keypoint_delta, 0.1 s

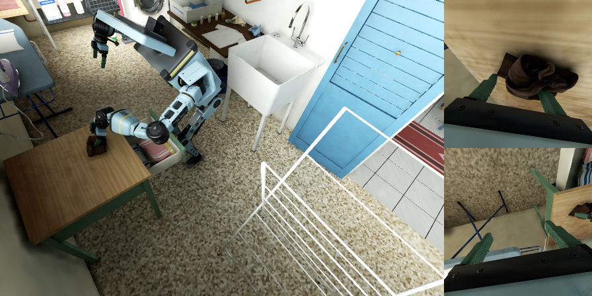R -673 844 1214, -32 91 -26, 63 0 -78, 110. L -630 1056 782, -51 85 -15, 42 10 -90, 84. Base. Camera 1806, 8 81 59, 100 -10 0

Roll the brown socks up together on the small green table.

R500500500 L500501499497501505499499495
